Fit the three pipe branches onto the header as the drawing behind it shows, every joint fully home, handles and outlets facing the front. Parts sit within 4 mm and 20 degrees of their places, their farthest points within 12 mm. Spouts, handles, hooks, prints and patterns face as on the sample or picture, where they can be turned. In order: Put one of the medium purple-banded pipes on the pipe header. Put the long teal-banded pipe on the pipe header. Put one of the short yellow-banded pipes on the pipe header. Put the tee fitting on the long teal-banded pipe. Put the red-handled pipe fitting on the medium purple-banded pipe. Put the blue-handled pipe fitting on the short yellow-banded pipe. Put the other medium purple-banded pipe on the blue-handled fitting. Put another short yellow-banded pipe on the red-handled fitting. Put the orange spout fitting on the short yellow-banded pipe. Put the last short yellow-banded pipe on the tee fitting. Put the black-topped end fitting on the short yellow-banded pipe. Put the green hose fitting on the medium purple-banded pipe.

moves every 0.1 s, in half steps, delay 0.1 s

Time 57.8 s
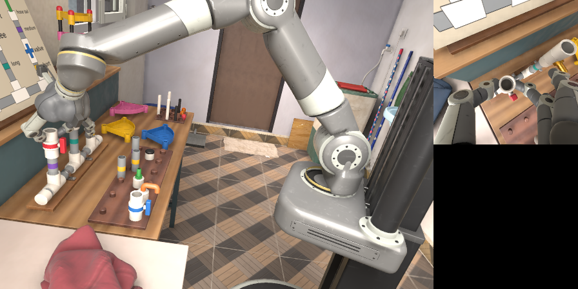C525 R407587431455582535557496582025t500477674i530595676m500525677r470595676e526493432

Re495504465
Re495506465
Re495506465
Re494506463
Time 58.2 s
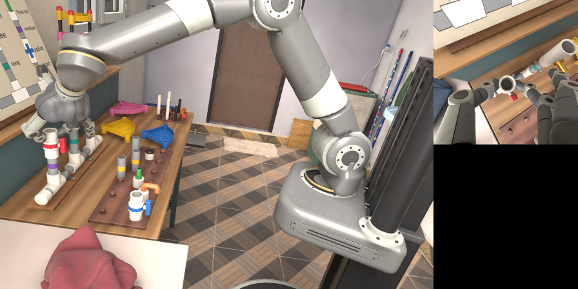C525 R407587431455582535557496582025t500477674i530595676m500525677r470595676e527492425

Re494508463
Re493510466
Re493510466
Re492510464
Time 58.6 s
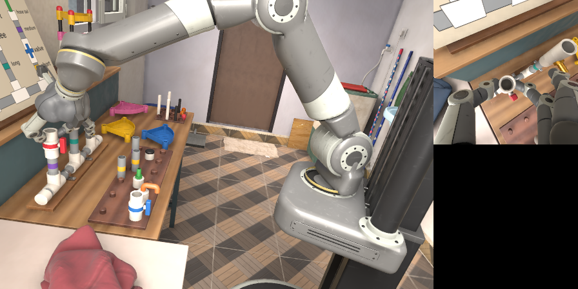C525 R407587431455582535557496582025t500477674i530595676m500525677r470595676e528492417

Re492512464
Re492514464
Re492516464
Re492516464
